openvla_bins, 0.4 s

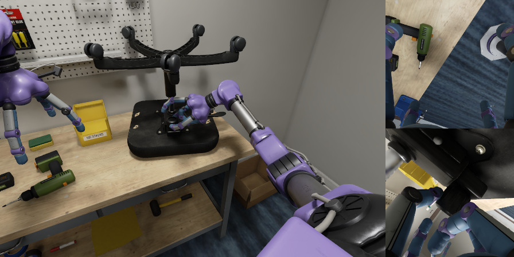R -84 -34 938, -83 41 37, -9 57 -82, 46, tips 0 -30 184, -26 0 113, 3 36 177, -65 0 179. L -437 9 593, 0 82 57, 98 -12 17, 195, tips 0 110 179, 110 0 179, 0 -110 179, -110 0 179. Camera 667, 0 -82 -57

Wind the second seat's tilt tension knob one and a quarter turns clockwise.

129 129 127 128 186 168 41 128 128 128 128 128 128 128 128 128 128 128 128 128 128 128 128 128 128 255 128 128 128 128 128 128 128 128 128 128 128 128
